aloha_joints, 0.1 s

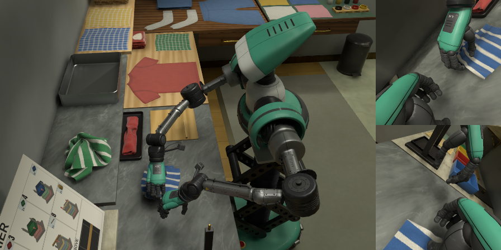R joints 69 1 -74 68 76 -58 -30, 483 191 60, 0 2 -100, 5 100 2, 36, tips 15 21 124, 21 72 125, 4 72 125, -12 73 122, -27 75 109. L joints 20 98 -30 126 75 -41 22, 433 323 109, -8 2 -100, -95 31 8, 45, tips 15 -17 124, 21 -76 125, 4 -76 125, -13 -77 122, -28 -80 110. Torso joints 248. Base. Camera 440 1083 1210, -6 -75 -66, -100 8 0
[0.349, 1.710, -0.519, 2.193, 1.301, -0.710, 0.383, 0.46, 0.015, -0.017, 0.124, 0.021, -0.076, 0.125, 0.004, -0.076, 0.125, -0.013, -0.077, 0.122, -0.028, -0.080, 0.110, 1.202, 0.019, -1.286, 1.195, 1.320, -1.017, -0.515, 0.37, 0.015, 0.021, 0.124, 0.021, 0.072, 0.125, 0.004, 0.072, 0.125, -0.012, 0.073, 0.122, -0.027, 0.075, 0.109, 0.248, 0.000, 0.000, 0.000]

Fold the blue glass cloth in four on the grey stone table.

[0.349, 1.710, -0.519, 2.194, 1.300, -0.710, 0.385, 0.47, 0.015, -0.016, 0.124, 0.021, -0.076, 0.125, 0.004, -0.076, 0.125, -0.013, -0.077, 0.122, -0.028, -0.080, 0.110, 1.205, 0.105, -1.294, 1.342, 1.233, -1.015, -0.311, 0.40, 0.015, 0.019, 0.124, 0.021, 0.073, 0.125, 0.004, 0.074, 0.125, -0.012, 0.075, 0.122, -0.027, 0.075, 0.109, 0.248, 0.000, 0.000, 0.000]
